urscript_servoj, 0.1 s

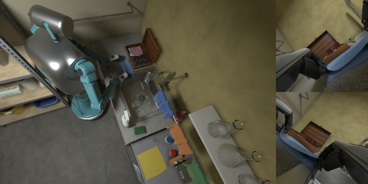R joints -22 34 -14 106 108 29 -69, 407 -326 29, 66 -1 -75, 73 -21 65, 0, tips 15 45 122, 22 55 125, 4 53 124. L joints 38 -3 -84 60 126 44 -72, 495 -146 29, 58 -32 -75, -71 26 -66, 0, tips 15 -45 122, 22 -55 125, 4 -52 123. Torso joints 464. Base. Camera -204 -741 1278, 39 15 -91, 64 -76 15
servoj([-0.3856, 0.5864, -0.2503, 1.8547, 1.8918, 0.5039, -1.2084]) # right
rq_move(255) # right
set_thumb([0.015, 0.045, 0.122]) # right
set_index([0.022, 0.055, 0.125]) # right
set_middle([0.004, 0.053, 0.124]) # right
servoj([0.6600, -0.0597, -1.4739, 1.0548, 2.1966, 0.7644, -1.2482]) # left
rq_move(255) # left
set_thumb([0.015, -0.045, 0.122]) # left
set_index([0.022, -0.055, 0.125]) # left
set_middle([0.004, -0.052, 0.123]) # left
set_torso([0.464])
set_base([0.000, 0.000, 0.0000])

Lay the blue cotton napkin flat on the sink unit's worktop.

servoj([-0.3879, 0.5772, -0.2555, 1.8487, 1.8805, 0.5059, -1.2036]) # right
set_thumb([0.018, 0.056, 0.117]) # right
set_index([0.020, 0.045, 0.121]) # right
set_middle([0.005, 0.051, 0.122]) # right
servoj([0.6539, -0.0538, -1.4737, 1.0667, 2.2122, 0.7669, -1.2670]) # left
set_thumb([0.017, -0.056, 0.117]) # left
set_index([0.021, -0.044, 0.120]) # left
set_middle([0.004, -0.050, 0.122]) # left
set_base([0.000, 0.000, -0.0001])
